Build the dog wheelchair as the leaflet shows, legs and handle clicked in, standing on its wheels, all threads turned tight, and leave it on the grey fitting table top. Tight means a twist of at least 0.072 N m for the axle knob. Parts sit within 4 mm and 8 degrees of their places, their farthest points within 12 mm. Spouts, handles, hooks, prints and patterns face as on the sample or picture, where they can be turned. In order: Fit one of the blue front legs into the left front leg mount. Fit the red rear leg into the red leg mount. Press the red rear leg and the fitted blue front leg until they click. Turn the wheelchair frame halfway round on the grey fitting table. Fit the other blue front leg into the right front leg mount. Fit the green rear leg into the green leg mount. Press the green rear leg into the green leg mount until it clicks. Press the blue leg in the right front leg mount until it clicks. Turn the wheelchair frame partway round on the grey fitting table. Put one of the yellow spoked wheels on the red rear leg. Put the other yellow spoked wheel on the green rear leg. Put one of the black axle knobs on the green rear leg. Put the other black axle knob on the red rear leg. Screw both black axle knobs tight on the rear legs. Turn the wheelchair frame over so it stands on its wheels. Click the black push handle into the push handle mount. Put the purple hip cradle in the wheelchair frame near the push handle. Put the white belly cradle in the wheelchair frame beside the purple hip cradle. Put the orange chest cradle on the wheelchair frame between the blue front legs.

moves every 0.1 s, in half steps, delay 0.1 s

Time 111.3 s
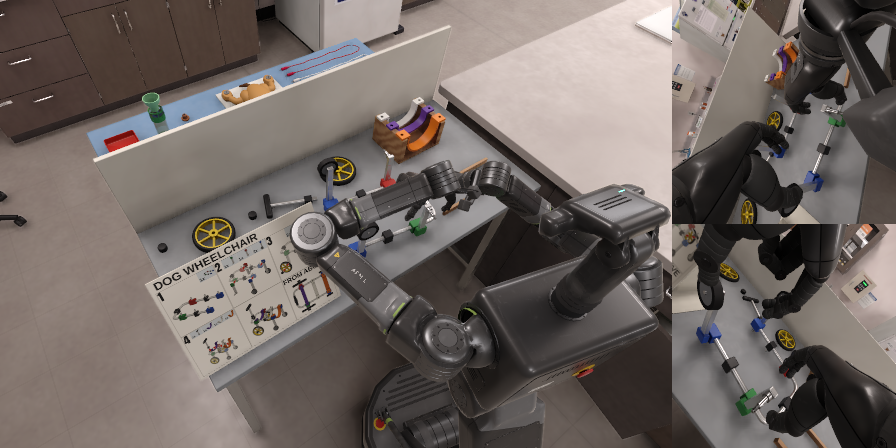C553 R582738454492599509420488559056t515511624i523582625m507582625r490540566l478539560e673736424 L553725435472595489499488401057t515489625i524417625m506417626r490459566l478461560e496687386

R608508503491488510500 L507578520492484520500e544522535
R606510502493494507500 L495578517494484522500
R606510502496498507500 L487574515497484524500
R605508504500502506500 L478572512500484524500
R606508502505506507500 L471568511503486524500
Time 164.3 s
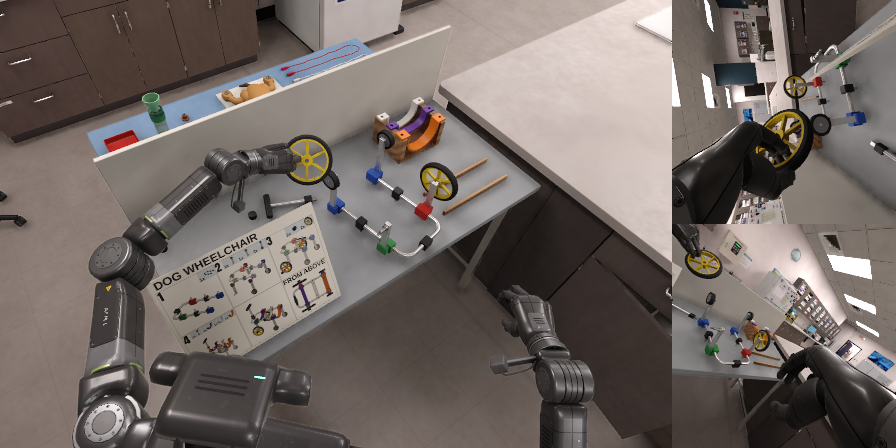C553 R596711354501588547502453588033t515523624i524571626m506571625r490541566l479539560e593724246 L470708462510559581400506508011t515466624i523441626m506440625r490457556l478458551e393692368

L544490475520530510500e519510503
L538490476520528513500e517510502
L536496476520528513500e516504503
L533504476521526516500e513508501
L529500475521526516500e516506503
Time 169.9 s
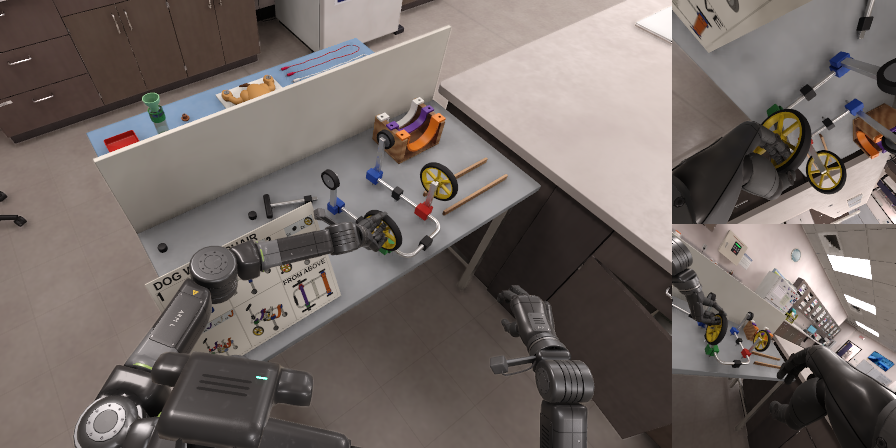C553 R596711354501588547502453588033t515523624i524571626m506571625r490541566l479539560e593724246 L537737435570504571503400503011t516466624i523440626m506441625r490457556l478458551e438697367

Lt500501500i500499500m500499500
Lt500501500i500498500m500498500
L499498499t500502499i500498499m500498499
Lt500503500i500498500m500498500
Lt500508500i500491499m500491499r500502504l500502503
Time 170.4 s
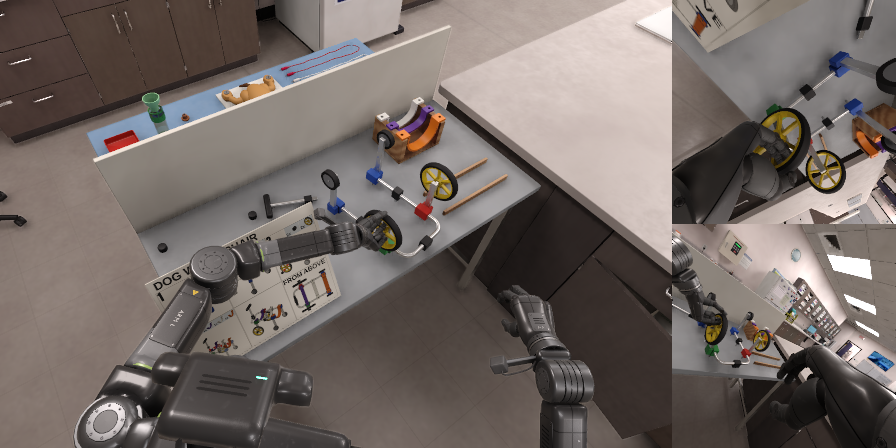C553 R596711354501588547502453588033t515523624i524571626m506571625r490541566l479539560e593724246 L537737436570504571503400503016t516469624i523437626m506438625r490457556l478458551e438697367

Lt499507501i500492500m500492500l500501503
Li500494500r500502507l501502506
Lm500496501r500500504l501500504
Li501498500r500500503
Lm501497501r500500502l500500502
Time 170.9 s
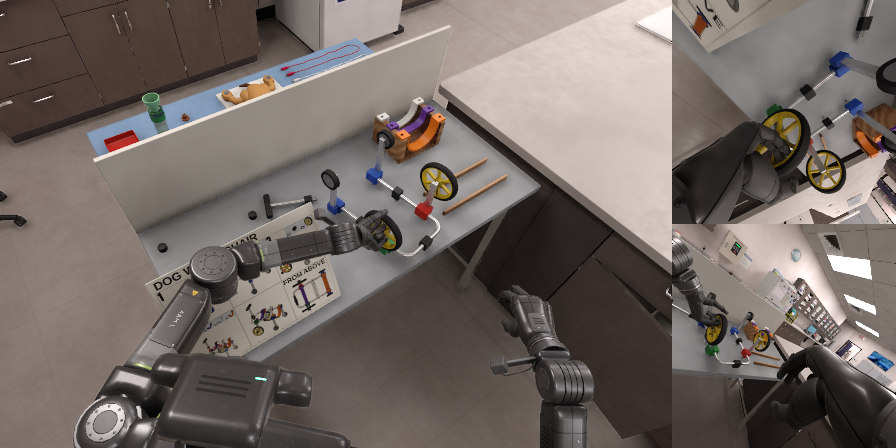C553 R596711354501588547502453588033t515523624i524571626m506571625r490541566l479539560e593724246 L537737435570504571503400503031t515476625i523431625m506431625r490459562l478460556e438697367

L491498492i501498500r500500502
L479498481m500496501r500500502
L465496471500498500500m500499500r500500502l500500501
L451492461498496496500i499500500m500501500
L444480457495490490500r500501501
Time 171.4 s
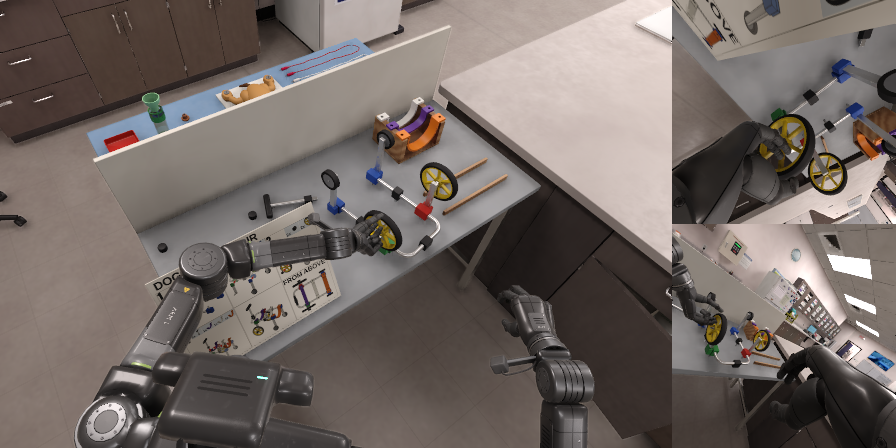C553 R596712354501588547502453588033t515523624i524571626m506571625r490541566l479539560e593724246 L532737431569504572503400503033t515477625i524429625m507428626r490459565l478460558e432697369

L439466460488482484500i500501500l501501501
L436456463485476478500
L435454468483474477500
L438456473483474477500
L442458480485474478500
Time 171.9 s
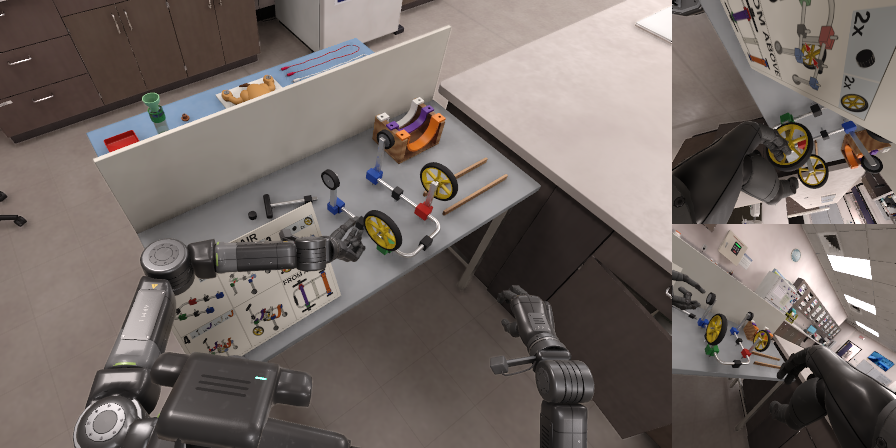C553 R596711354501588547502453588033t515523624i524571626m506571625r490541566l479539560e593724246 L516727421555503583484402514032t515477625i524430625m507429626r490460566l479461559e414696371

L445460483485472478500
L447462487485472478500
L449464491485474478500
L450466495485474478500
L450468498486472477500
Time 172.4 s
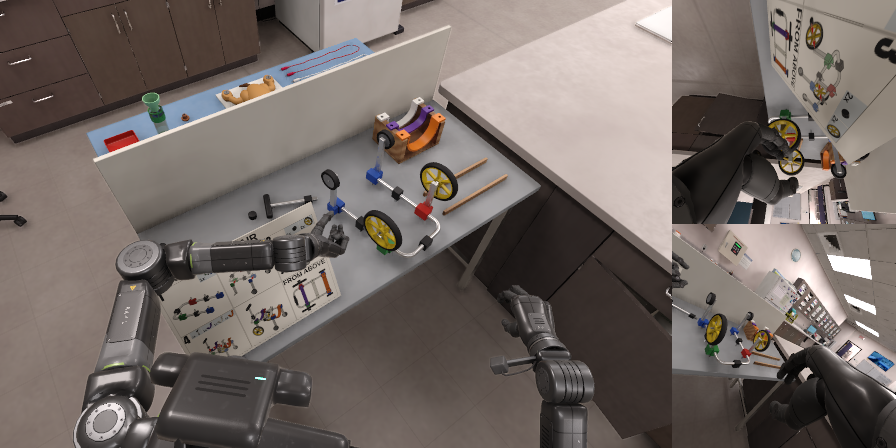C553 R596711354501588547502453588033t515523624i524571626m506571625r490541566l479539560e593724246 L501718418534506594461410521032t515477625i524430625m507429626r490460566l479461559e402697370

L452470499486472477500
L453472501485472478500
L455474502485472478500
L455478505488472478500e477496495
L454480506488472478500
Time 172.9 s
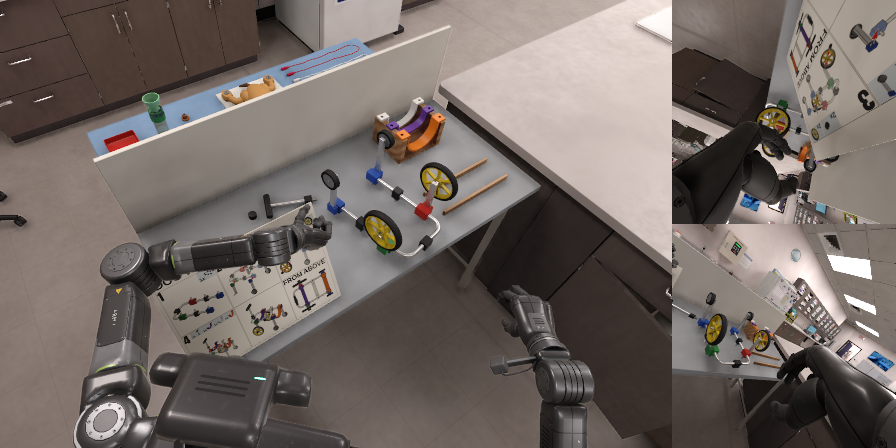C553 R596711354501588547502453588033t515523624i524571626m506571625r490541566l479539560e593724246 L488711418511515598438424519032t515477625i524430625m507429626r490460566l479461559e395697368

L452480508488474478500
L452484508486474477500
L451486509488472478500
L451488509488470478500
L451490509488472478500
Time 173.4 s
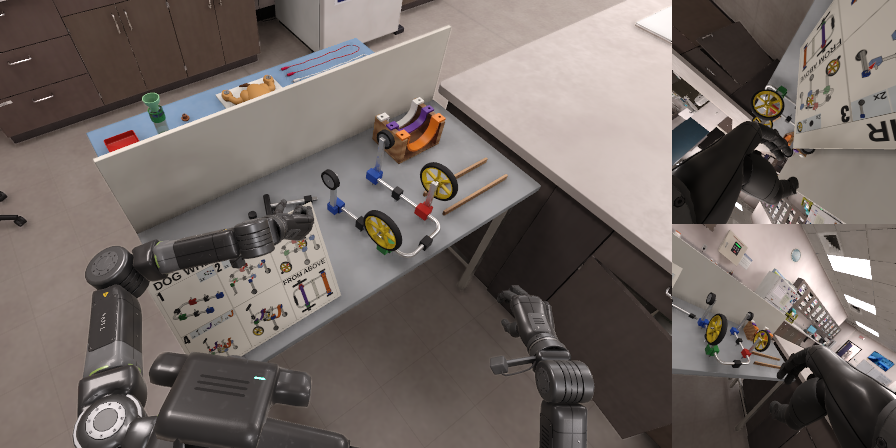C553 R596711354501588547502453588033t515523624i524571626m506571625r490541566l479539560e593724246 L475707421490526596420441508032t515477625i524430625m507429626r490460566l479461559e389698367

L450492511488472478500
L448496512488472478500
L448498512489472476500
L445500513489470476500
L443504513490470478500
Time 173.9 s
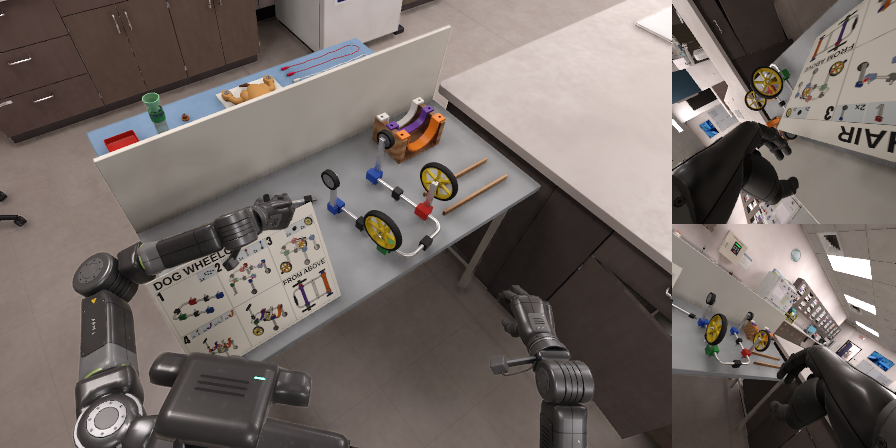C553 R596711354501588547502453588033t515523624i524571626m506571625r490541566l479539560e593724246 L461707423473541587409459491032t515477625i524430625m507429626r490460566l479461559e383700364

L443506513490472478500
L441508514489472476500
L441510514490472478500
L440514516489472479500
L440516516490472478500
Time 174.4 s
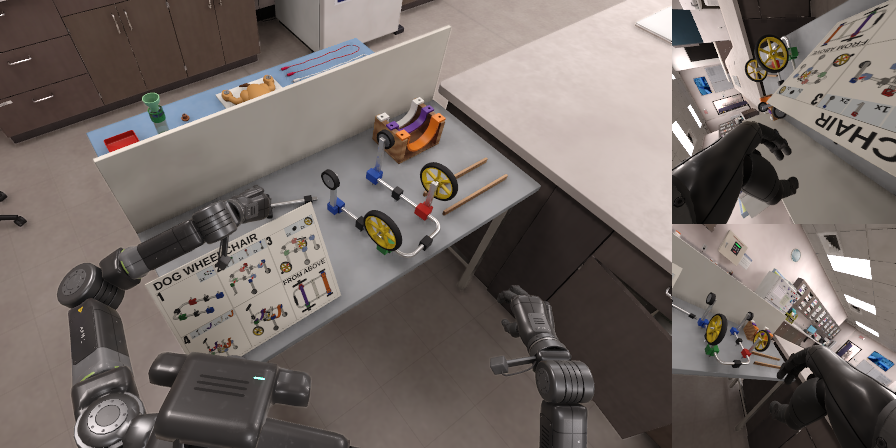C553 R596711354501588547502453588033t515523624i524571626m506571625r490541566l479539560e593724246 L445710427462555574408477470032t515477625i524430625m507429626r490460566l479461559e375703360

L437520516489470476500
L434522516490470478500
L434522516490472478500
L434526516492472476500
L433530517492470476500
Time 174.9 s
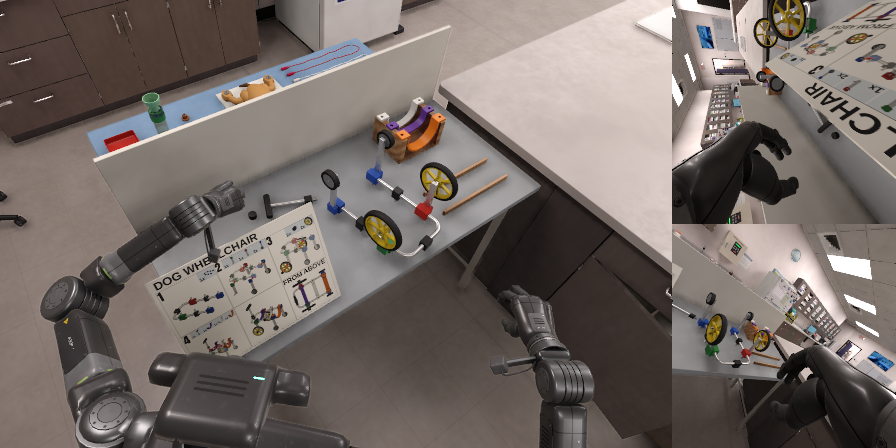C553 R596711354501588547502453588033t515523624i524571626m506571625r490541566l479539560e593724246 L428717430458570557415492447032t515477625i524430625m507429626r490460566l479461559e367706354

L433532517490470478500
L433534517492472479500e475506477
L432538519492472479500e472504474
L433540520492472476500
L433542520492470476500
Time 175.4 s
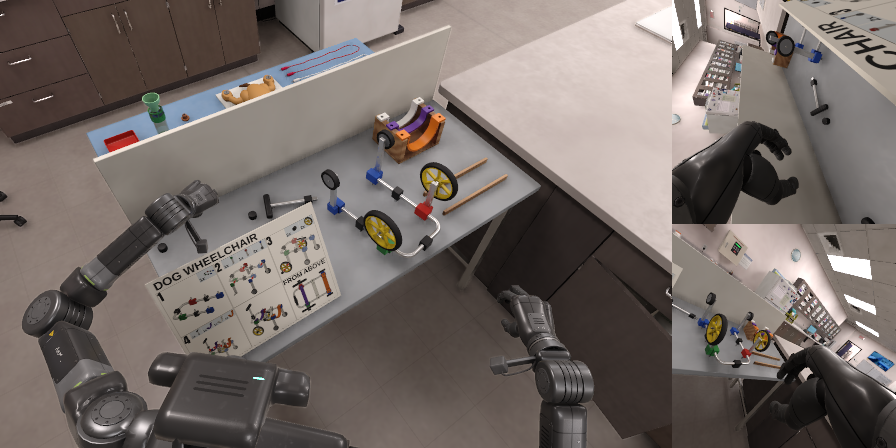C553 R596711354501588547502453588033t515523624i524571626m506571625r490541566l479539560e593724246 L411727434460583540432503426032t515477625i524430625m507429626r490460566l479461559e360709347

L433546517492470479500
L433550517492470479500
L432552519492470476500
L434554519492472476500
L436556517492472479500
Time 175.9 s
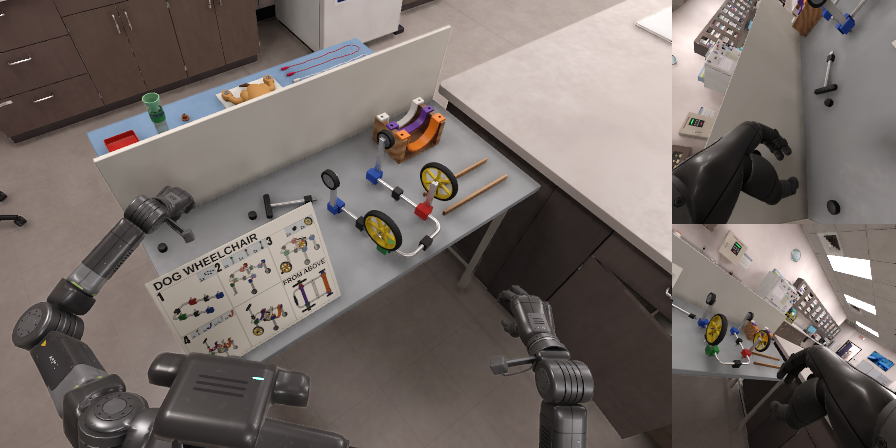C553 R596711354501588547502453588033t515523624i524571626m506571625r490541566l479539560e593724246 L393741439471593523457509410032t515477625i524430625m507429626r490460566l479461559e356712342

L439560517492470479500
L440564516492470479500
L443568513492470479500
L444570511491470481500
L448572510491470481500
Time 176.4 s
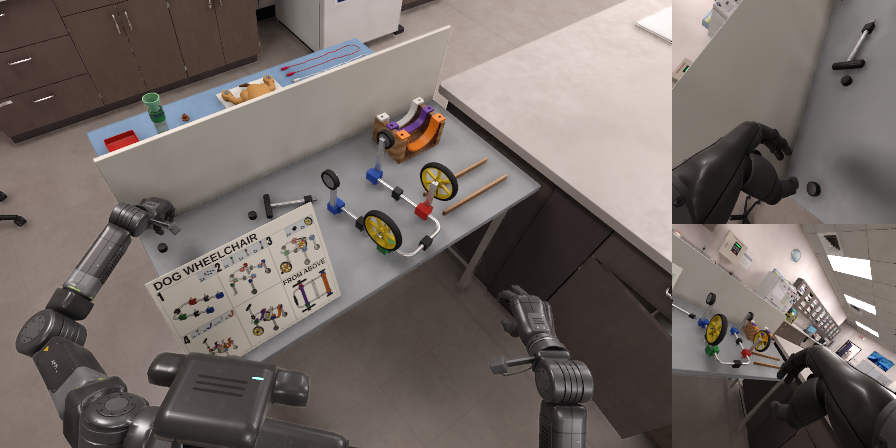C553 R596711354501588547502453588033t515523624i524571626m506571625r490541566l479539560e593724246 L377758442486599509485507401032t515477625i524430625m507429626r490460566l479461559e356716340

L454572506491472481500
L459560503494476483500
L473542503497484489500
L483526501497490494500
hold
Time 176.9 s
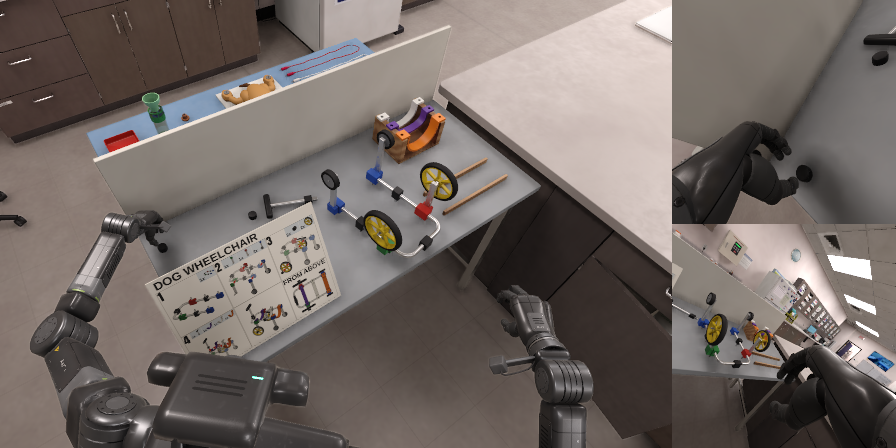C553 R596711354501588547502453588033t515523624i524571626m506571625r490541566l479539560e593724246 L367774443499600501506501400032t515477625i524430625m507429626r490460566l479461559e360721341

hold
hold
hold
L500510500t500504500i500497500m500497500
L500524500
L500534500
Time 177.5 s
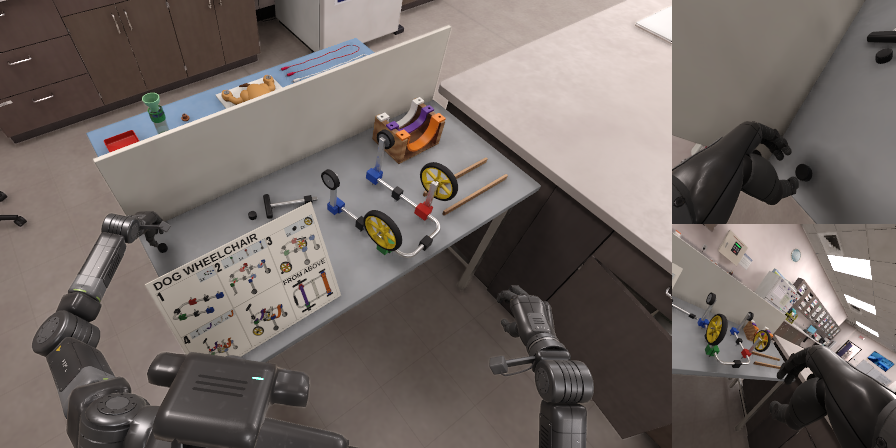C553 R596711354501588547502453588033t515523624i524571626m506571625r490541566l479539560e593724246 L367776443500600501507501400033t515477625i524429625m507429626r490460566l479461559e361722341

L501536501
L501532501
L500528500
L499524499
L501522499e504502504
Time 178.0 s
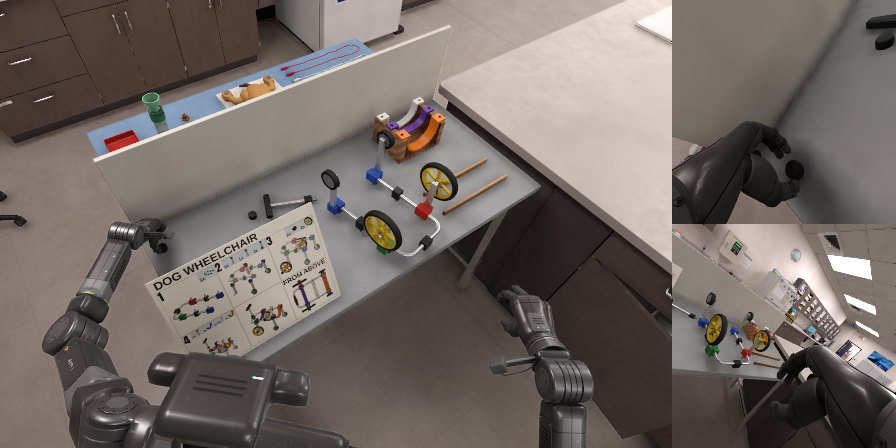C553 R596711354501588547502453588033t515523624i524571626m506571625r490541566l479539560e593724246 L367785444500600500507500400039t515480625i524427625m507426626r490460566l479461559e364725342

L500512500
hold
hold
hold
Lt500493500i500505500m500506500
hold
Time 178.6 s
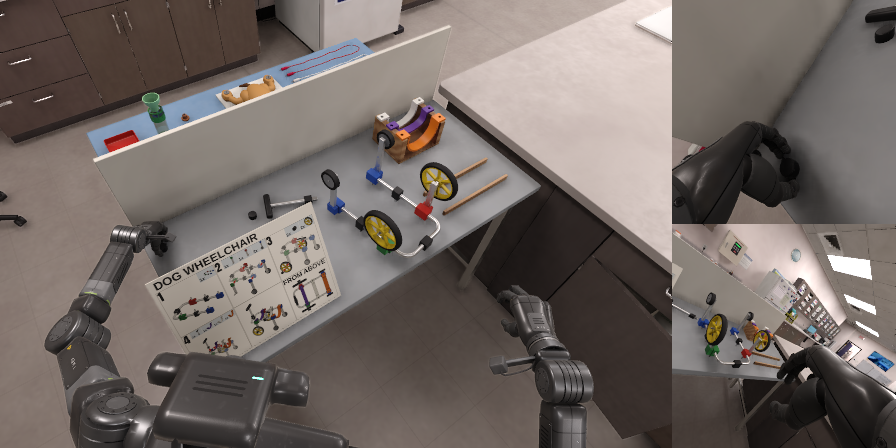C553 R596711354501588547502453588033t515523624i524571626m506571625r490541566l479539560e593724246 L367788444500600500507500400039t515480625i524427625m507426626r490460566l479461559e365725343

Lt500493499i500505500m500506499
Lt500494499i500505500m500506499
Lt500495500i500505500m500506500
Lt500499500i500505500m500502500
Lt500501500i500501500
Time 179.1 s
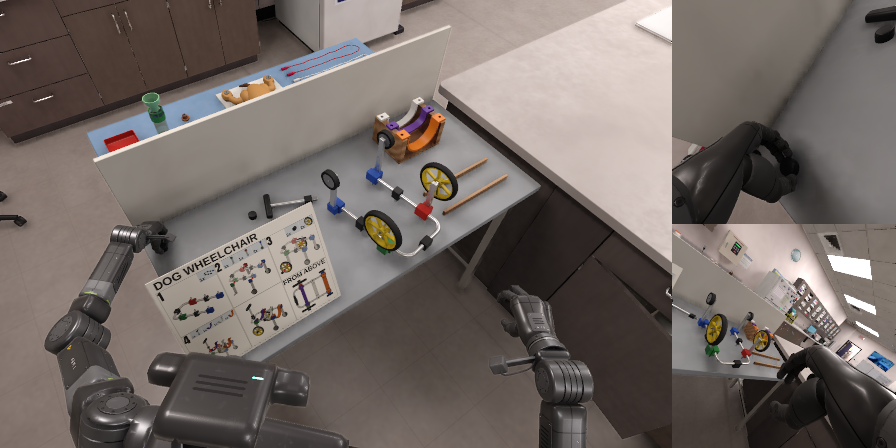C553 R596711354501588547502453588033t515523624i524571626m506571625r490541566l479539560e593724246 L367788444500600500507500400023t515473625i524435626m507435626r490460566l479461559e365725343

Lt500494498i499502499m499503498
Lt501488497i499504499m499505498r500500497l500500498
Lt501486496m499506498l501500497
Li499505499r500500497
Lt501488497i499506498m500506498r500500497l501499497
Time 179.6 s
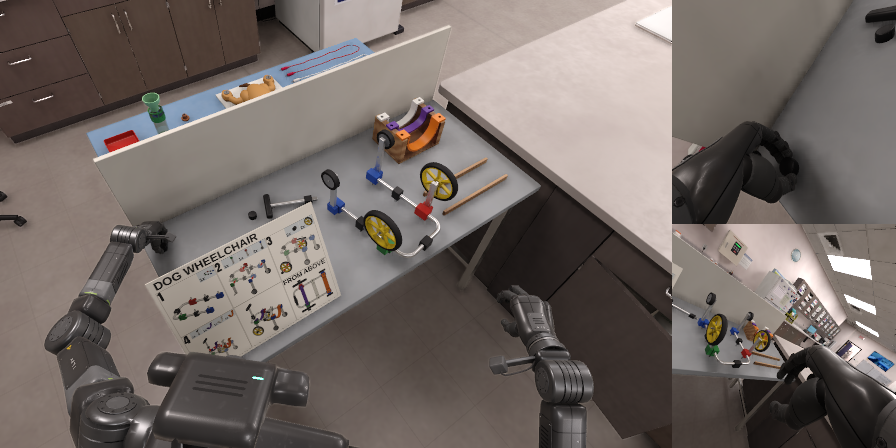C553 R596711354501588547502453588033t515523624i524571626m506571625r490541566l479539560e593724246 L367788444500600500507500400021t515471624i524435626m506435625r490460563l479461557e364725343

Lt501489498r500500497
Ll500500498
Lt500491498i499505499m500505498r500500497l500500498
L501490499l500500498
L499472499r500499497l500499498
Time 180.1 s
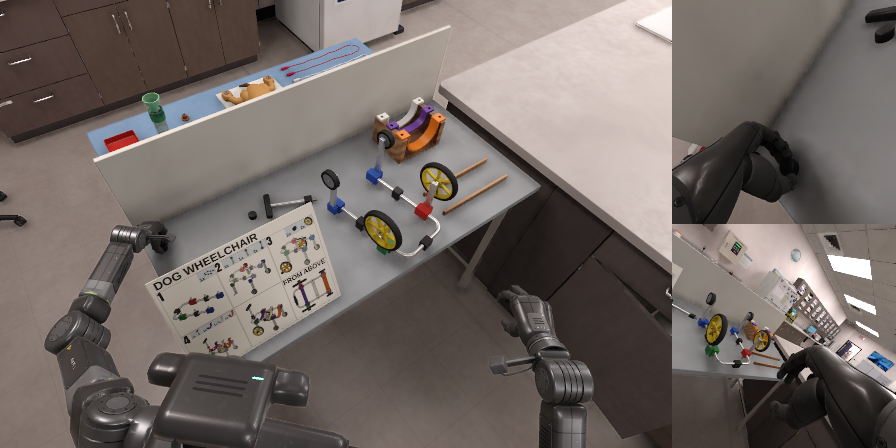C553 R596711354501588547502453588033t515523624i524571626m506571625r490541566l479539560e593724246 L367788444500600500507500400021t515472624i524435625m506435625r490460560l479460554e365725343

L499452499l500499498
L500434497504500501500
L500434497514500505500
L498448496526500507500r499499499l500499499
L501466493533500508500
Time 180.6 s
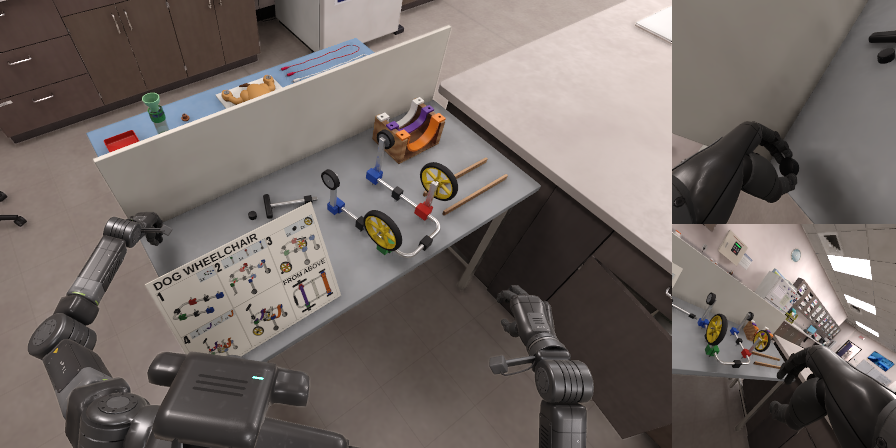C553 R596711354501588547502453588033t515523624i524571626m506571625r490541566l479539560e593724246 L367774444497600508507508401021t515472624i524436625m506435625r490459557l479459552e359722340

L501478493534500510500
L503484494534500510500t500489497r500498499
L503486494534500510500
L504486496534500510500t500487496i499506498m500506498
L503484497533500508500
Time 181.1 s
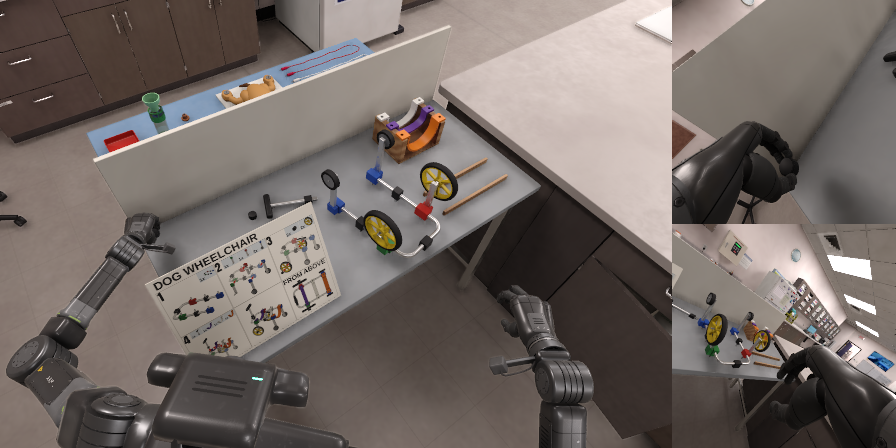C553 R596711354501588547502453588033t515523624i524571626m506571625r490541566l479539560e593724246 L367768443488591539505539408021t515471624i524435625m506435625r490457556l478458551e352724328

L501486496526500507500t501486496i499507498m500507498
L500490497519500506500
L499494499513500504500
hold
hold
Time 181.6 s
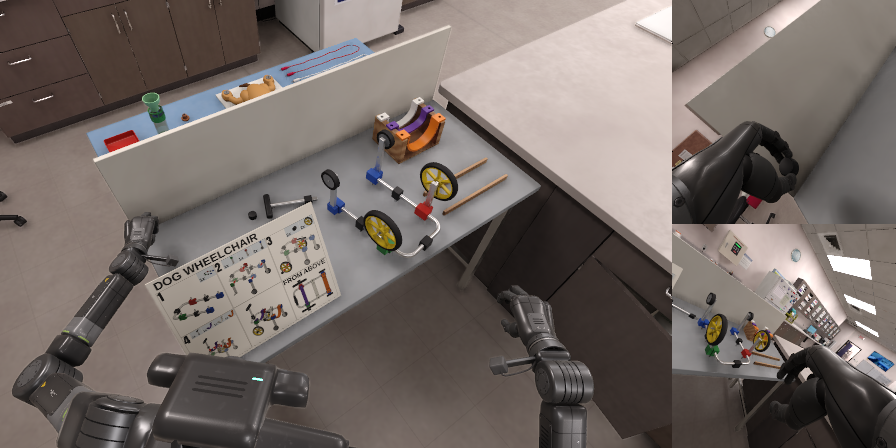C553 R596711354501588547502453588033t515523624i524571626m506571625r490541566l479539560e593724246 L367765443484582555502556417021t514471624i524436625m506435625r490457556l478458551e353732321

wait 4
L501500501
hold
hold
hold
B501499502
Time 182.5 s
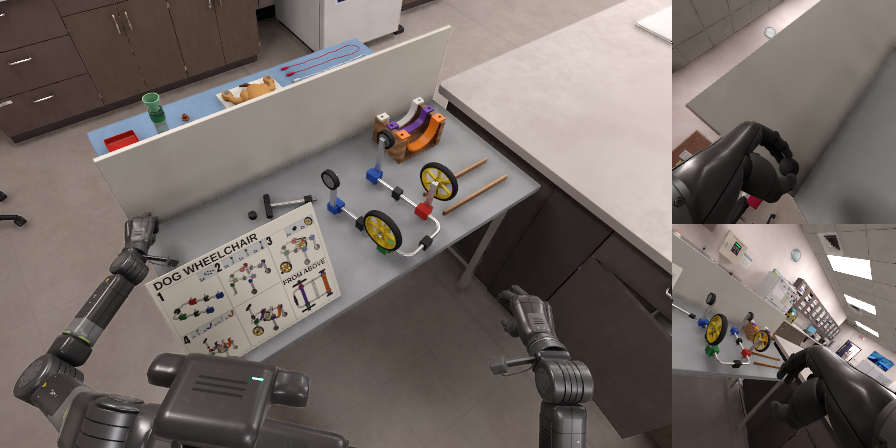C553 R596711354501588547502453588033t515523624i524571626m506571625r490541566l479539560e593724246 L368765443483582555502556417021t514471624i524436625m506435625r490457556l478458551e354733321

B502496508
B504492517
B505488527
B507484536
B510480544
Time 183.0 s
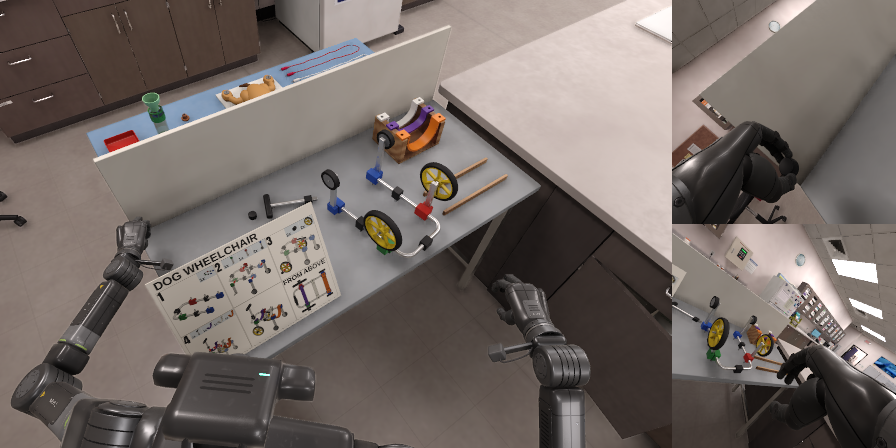C553 R594711362498588547496453588033t515523624i524571626m506571625r490541566l479539560e598724253 L361766438480582554507556418021t514471624i524436625m506435625r490457556l478458551e355733317

B512477551
B513474559
B514472564
B516470570
B518468574
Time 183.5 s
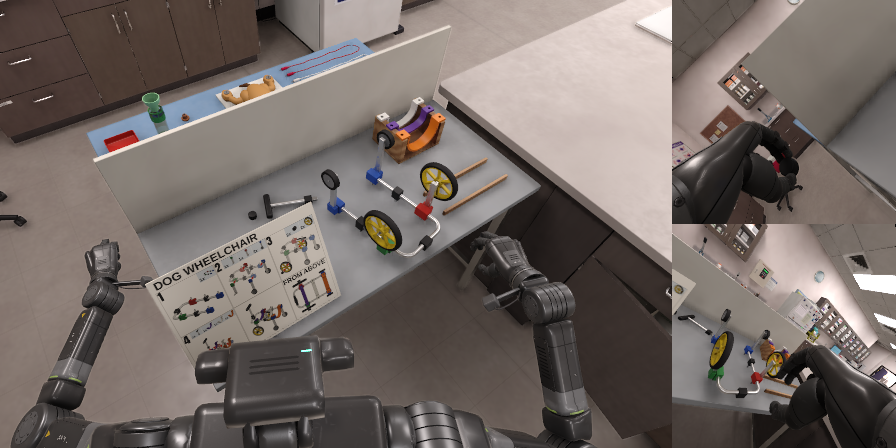C553 R588711392488588546478453585033t515523624i524571626m506571625r490541566l479539560e613724284 L344765416469582549524556421021t514471624i524436625m506435625r490457556l478458551e363733298

B518467578
B519465580
B519464583
B519465582
B519465583
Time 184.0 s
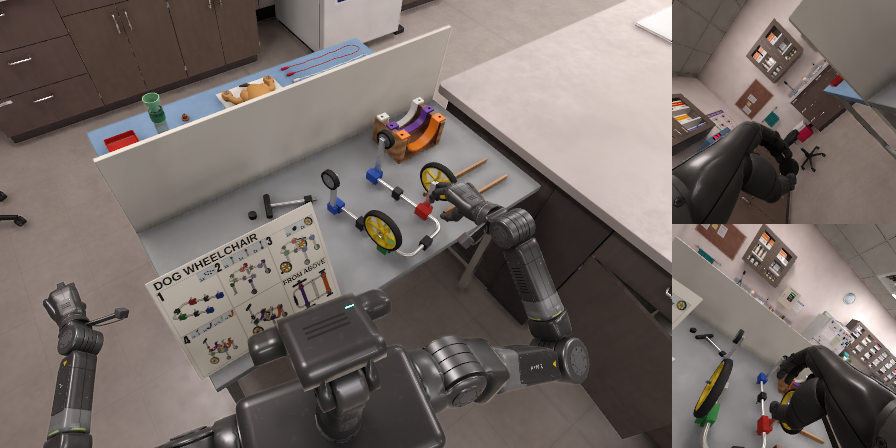C553 R568711430475588540454453575033t515523624i524571626m506571625r490541566l479539560e624724333 L328765381456582537547556432021t514471624i524436625m506435625r490457556l478458551e380733274

B519465581
B518466578
B517468574
B516470568
B515472564
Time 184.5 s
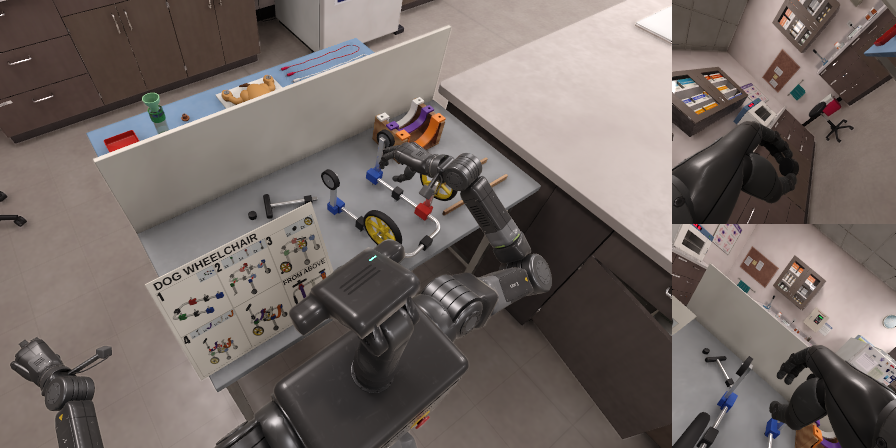C553 R539711460465588531434453559033t515523624i524571626m506571625r490541566l479539560e620724383 L323765344447582523564556448021t514471624i524436625m506435625r490457556l478458551e404733255

B513475556
B511479549
B509482542
B507485534
B505488526
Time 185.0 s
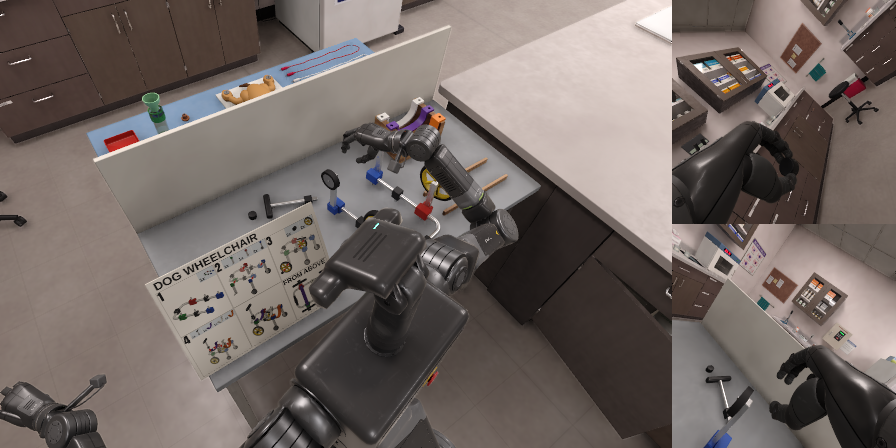C553 R513711475459588524424453544033t515523624i524571626m506571625r490541566l479539560e606724421 L325765317444582512574556462021t514471624i524436625m506435625r490457556l478458551e425733247

B503493516
hold
hold
hold
hold
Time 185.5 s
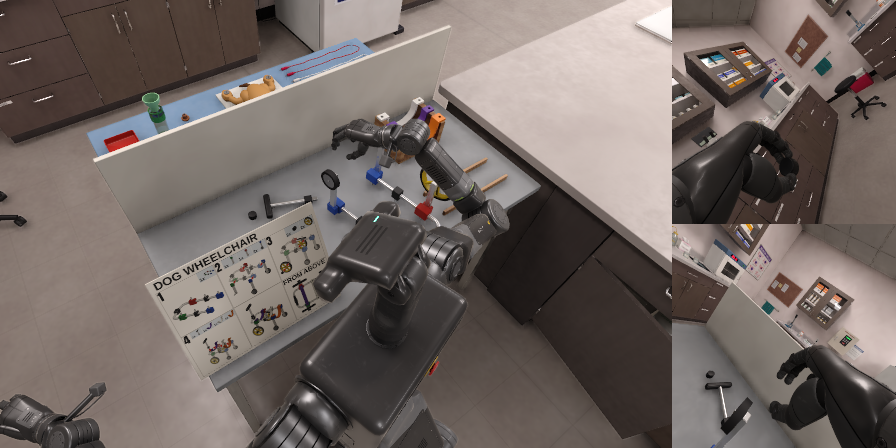C553 R509711476458588523422453542033t515523624i524571626m506571625r490541566l479539560e604724425 L326765314443582510575556464021t514471624i524436625m506435625r490457556l478458551e428733246

hold
hold
R483504501500504500500t500497500i500503500m500503500
R462508500499508501500
R435514500499512501500
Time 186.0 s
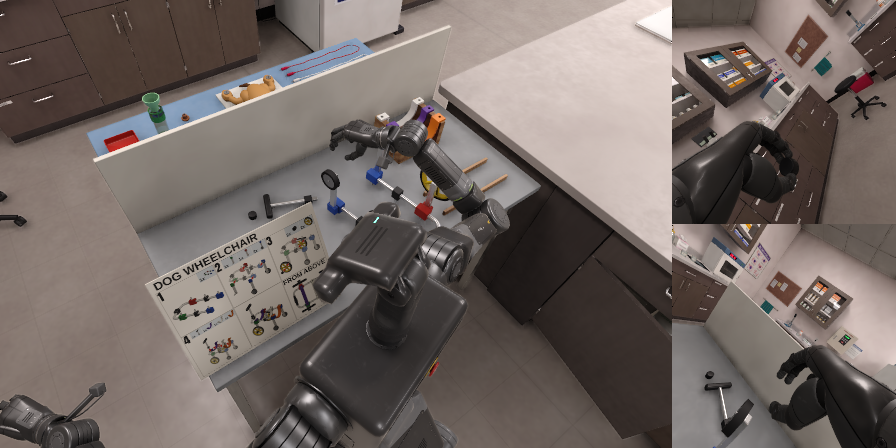C553 R507712476459588523423453543035t515522624i524572626m506572625r490541566l479539560e604724425 L326765314443582510575556464021t514471624i524436625m506435625r490457556l478458551e428733246

R415518501497516503500
R410514504503516508500
R413510510509516514500e455484540
R416506515516512518500e435536527
R413502524520506523500
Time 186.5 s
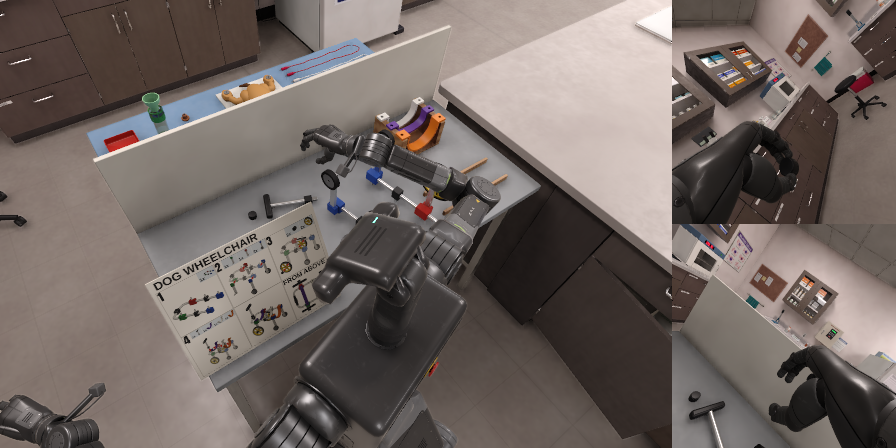C553 R485716478457584532433446552038t515520624i524574626m506573625r490541566l479539560e597714436 L326765314443582510575556464021t514471624i524436625m506435625r490457556l478458551e428733246

R412506528521494524500
R411514530521482522500
R411526530516474515500
R408538527510470507500
R410548521503470500500
